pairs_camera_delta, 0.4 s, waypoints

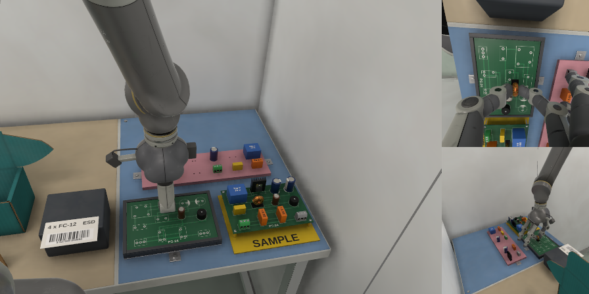R -120 113 741, -6 74 67, -21 -67 72, 5, tips 0 -15 176, 30 98 176, 0 13 178, -30 99 175. Base. Camera 633, 6 -78 -63

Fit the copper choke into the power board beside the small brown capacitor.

position x=-10 y=+16 z=-3 rotation rx=-0.7 ry=-0.2 rz=+0.2 grip=-5 thumb thumb_x=+0 thumb_y=+9 thumb_z=-4 index index_x=+0 index_y=+0 index_z=+0 middle middle_x=+0 middle_y=-14 middle_z=-6 ring ring_x=+0 ring_y=+0 ring_z=+0 | base forward=+0 left=+0 turn_left=+0.0
